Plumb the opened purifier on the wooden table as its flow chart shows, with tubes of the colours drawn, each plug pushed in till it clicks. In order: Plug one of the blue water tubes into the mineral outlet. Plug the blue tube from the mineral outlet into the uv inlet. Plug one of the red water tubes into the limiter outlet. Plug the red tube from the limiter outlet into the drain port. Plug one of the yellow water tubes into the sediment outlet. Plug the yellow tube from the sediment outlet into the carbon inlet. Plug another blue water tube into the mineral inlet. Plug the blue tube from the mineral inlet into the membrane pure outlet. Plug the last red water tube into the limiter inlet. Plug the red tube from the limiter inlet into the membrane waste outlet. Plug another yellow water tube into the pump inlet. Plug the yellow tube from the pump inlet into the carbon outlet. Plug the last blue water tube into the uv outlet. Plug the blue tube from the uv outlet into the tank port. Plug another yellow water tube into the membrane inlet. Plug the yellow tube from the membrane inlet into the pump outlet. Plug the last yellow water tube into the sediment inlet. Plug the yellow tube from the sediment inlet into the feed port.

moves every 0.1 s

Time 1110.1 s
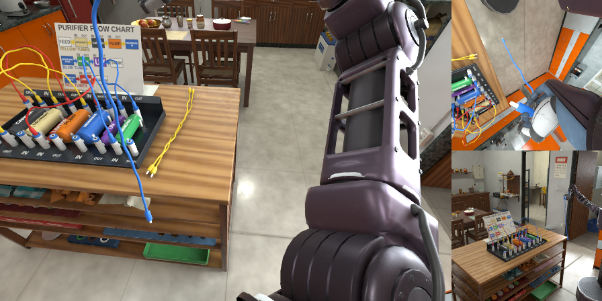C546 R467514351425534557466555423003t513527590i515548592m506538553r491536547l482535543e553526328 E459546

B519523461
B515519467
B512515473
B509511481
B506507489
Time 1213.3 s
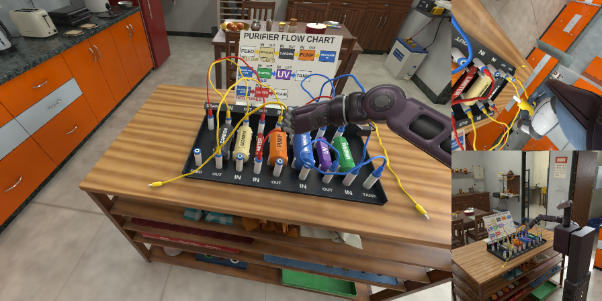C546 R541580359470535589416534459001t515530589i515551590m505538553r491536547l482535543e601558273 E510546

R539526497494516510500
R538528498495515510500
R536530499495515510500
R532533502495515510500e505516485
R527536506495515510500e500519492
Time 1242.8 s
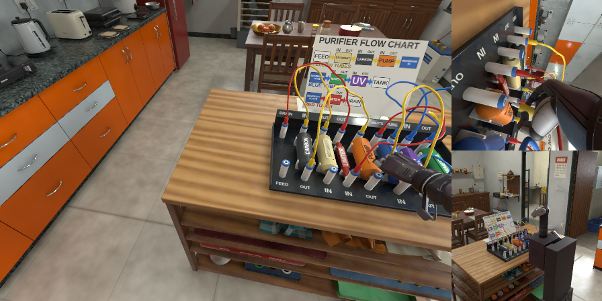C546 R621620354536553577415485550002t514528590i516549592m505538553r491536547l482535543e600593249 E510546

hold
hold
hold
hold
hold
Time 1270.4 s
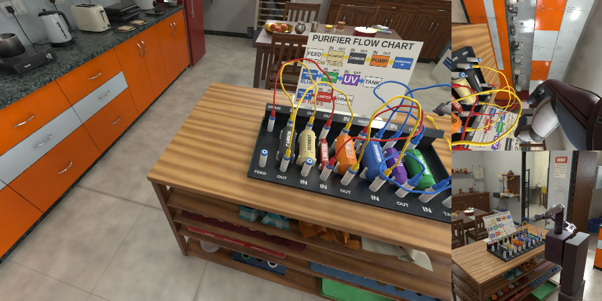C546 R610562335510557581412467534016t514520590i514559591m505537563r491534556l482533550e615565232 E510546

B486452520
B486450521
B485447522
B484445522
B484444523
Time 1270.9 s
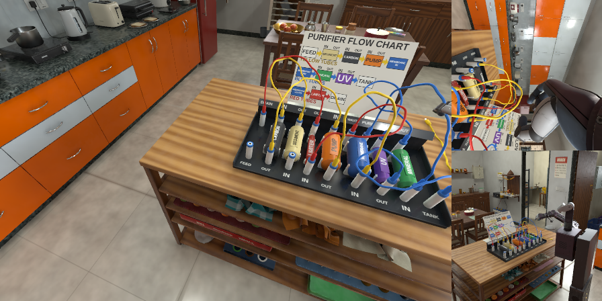C546 R610562335510557581412467534016t514520590i514559591m505537563r491534556l482533550e615565232 E510546

B484442524
B483441525
B482439525
B482438525
B482437526
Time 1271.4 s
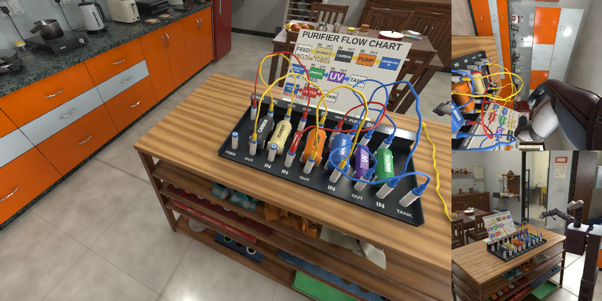C546 R610562335510557581412467534016t514520590i514559591m505537563r491534556l482533550e615565233 E510546

B482436527
B482436526
B482435527
B482435527
B482434527
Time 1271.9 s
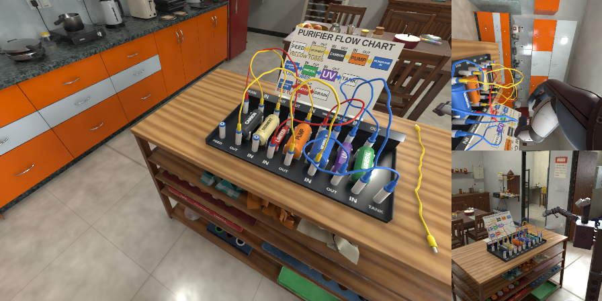C546 R610562335510557581412467534016t514520590i514559591m505537563r491534556l482533550e615565232 E510546

B482435527
B482436527
B482436526
B482437525
B482437526
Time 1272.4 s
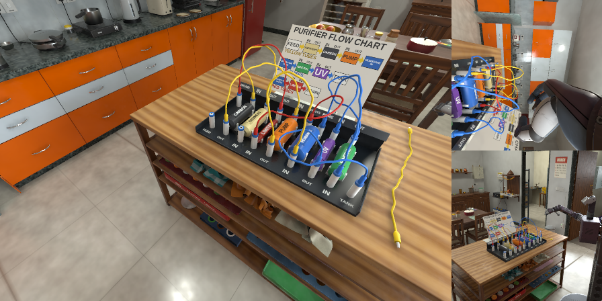C546 R610562335510557581412467534016t514520590i514559591m505537563r491534556l482533550e615565232 E510546

B483439526
B483439525
B483440525
B483442524
B484444523
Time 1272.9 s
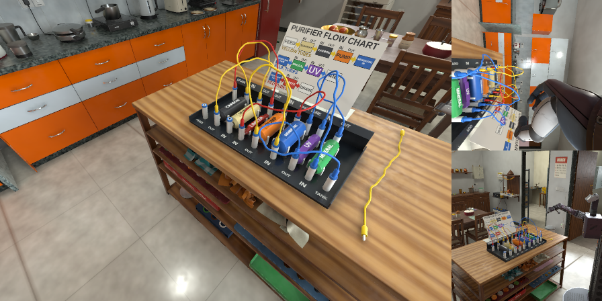C546 R610562335510557581412467534016t514520590i514559591m505537563r491534556l482533550e615565232 E510546

B485447522
B485448522
B485450521
B486452519
B487455518
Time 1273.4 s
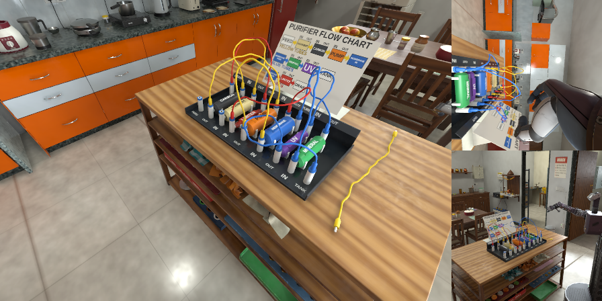C546 R610562335510557581412467534016t514520590i514559591m505537563r491534556l482533550e614565233 E510546

B488457518
B489461517
B489462516
B490465514
B491469512
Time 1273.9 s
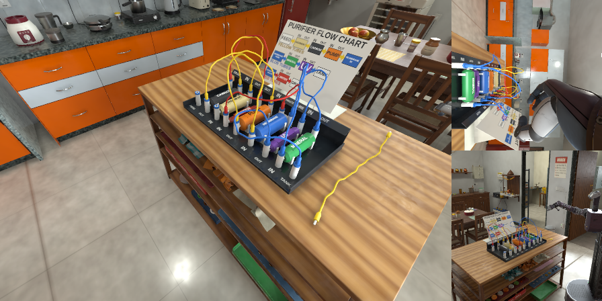C546 R610562335510557581412467534016t514520590i514559591m505537563r491534556l482533550e614565233 E510546

B491472512
B492475511
B493477509
B495481507
B496485506
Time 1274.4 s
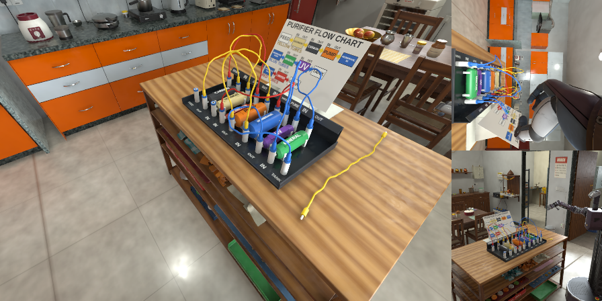C546 R610562335510557581412467534016t514520590i514559591m505537563r491534556l482533550e614565233 E510546

B496488505
B497491504
B498495503
hold
hold
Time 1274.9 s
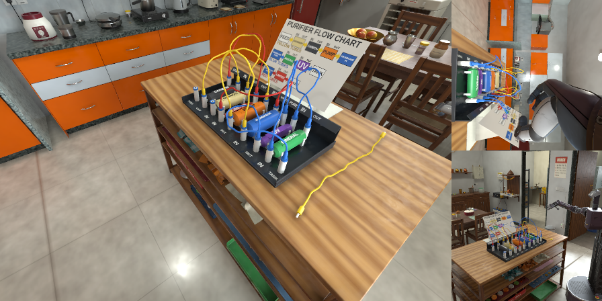C546 R610562335510557581412467534016t514520590i514559591m505537563r491534556l482533550e614565233 E510546

hold
hold
hold
R497499500499499501500
R493499501497499503500t500501500
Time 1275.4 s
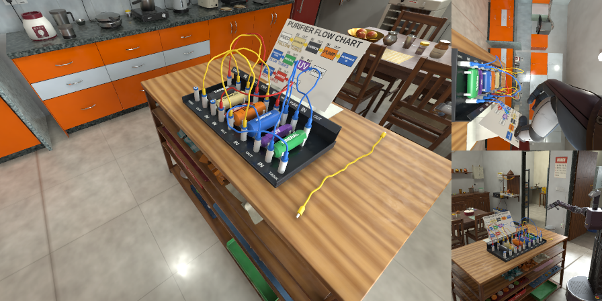C546 R610562335509558581412467534016t514520590i514559591m505537563r491534556l482533550e615565233 E510546

R487499503493498505500t500501500
R482498504490496507500t501500500
R479498505488495509500t500499500
R476498505486495511500
R475498504485495511500
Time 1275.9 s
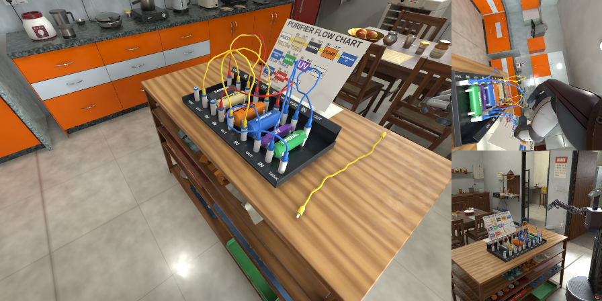C546 R601562336495572569415461535016t514520590i514559591m505537563r491534556l482533550e613566241 E510546

R475498503485495510500
R476498503484496509500
R476498502483496508500e495493520
R477498501483497507500e496489518
R477498501483497507500e496487517
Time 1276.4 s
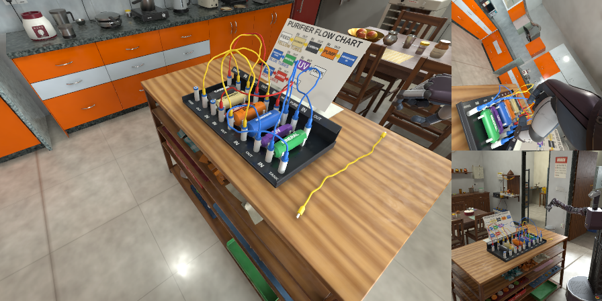C546 R588562337478587544419458541016t514519590i514559591m505537563r491534556l482533550e611563252 E510546

R477499500482497507500e496485516
R477500500482497506500e495486516
R478502500482498504500e494489515
R479505500482499503500e494490514
R479510499481499502500e494490513
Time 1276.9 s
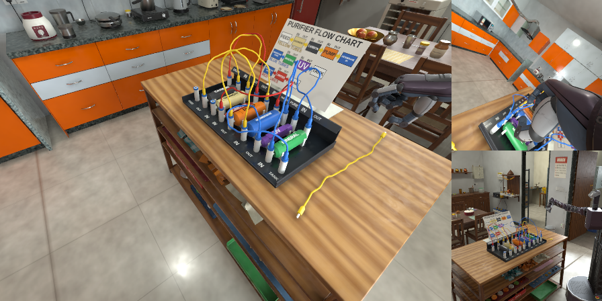C546 R577563336468594513421466550016t514519590i514559591m505537563r491534556l482533550e608557261 E510546

R479516499481499502500e495487512
R480524499481499501500e494493511
R481531499481500499500e493498513
R481539500482501498500e493499513
R482545500484501498500e493500512
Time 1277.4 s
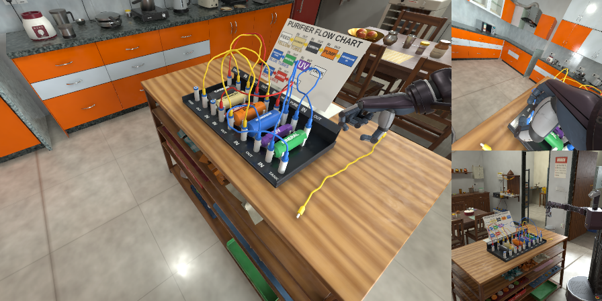C546 R567577335467592480421484559016t514519590i514559591m505537563r491534556l482533550e604554267 E510546

R485550500486501497500t500501500e492506512
R487554500488501497500e491515511
R490555500491501497500e491521510
R493555499494501498500e492523507
R495556499496501498500e491524506
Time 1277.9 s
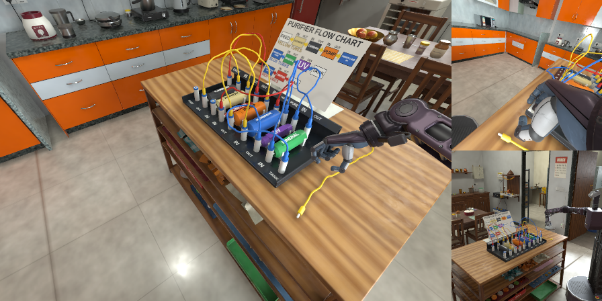C546 R562605335470588462421500561015t514520591i514559591m505537563r491534556l482533550e600561273 E510546

R497554499e490525506
R498550500e489524506
R498544500e489522505
R499538499e489521506
R499532499e489518506
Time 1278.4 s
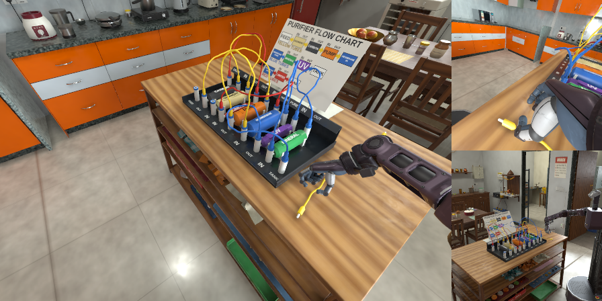C546 R561631335471587461421502562015t514520590i514559591m505537563r491534556l482533550e594573276 E510546

R499527499e490515505
R499523499e491512505
R499516499
R499509499
R499504499
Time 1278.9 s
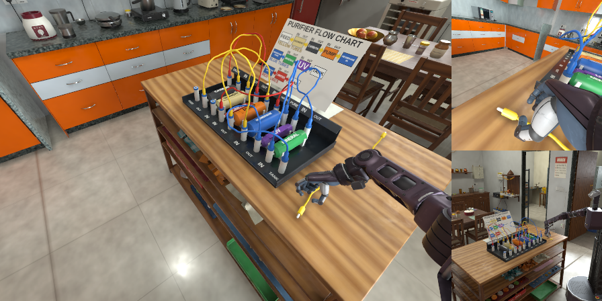C546 R561641335471587461422501562015t514520590i514559591m505537563r491534556l482533550e590579278 E510546

hold
hold
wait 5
R497503495
R495507490
R492511487499500500500
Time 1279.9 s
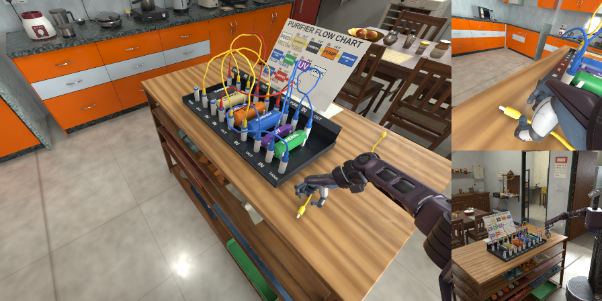C546 R561643333471588461421502562015t514520590i514559591m505537563r491534556l482533550e591580277 E510546

R491512487
R492513489
R495511493
R497508496
R497505497
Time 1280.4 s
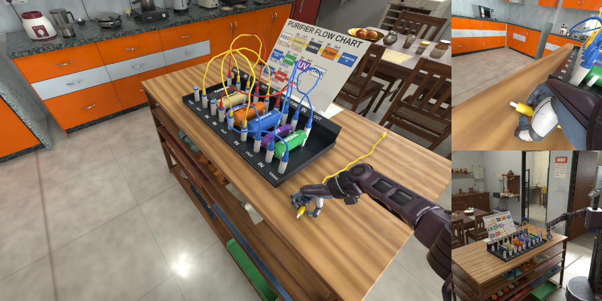C546 R558649329471587460421502562015t514520590i514559591m505537563r491534556l482533550e591583274 E510546

hold
R498501499
R499501499t500504500i500495500
hold
Rm500500501
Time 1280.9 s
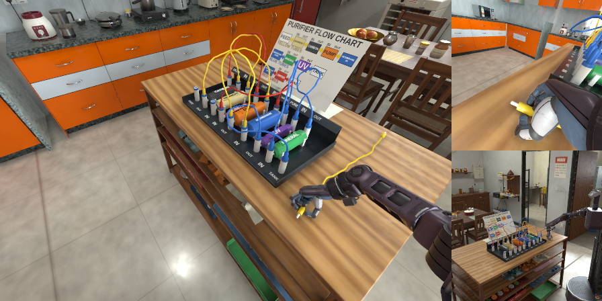C546 R558650329471587461421502562011t514523591i514556591m505537561r491534556l482533550e591583274 E510546

Rt500502500i500495500
Rt500502500
Ri500495500
Rt500503500i500499500
Rt500503500i500501500
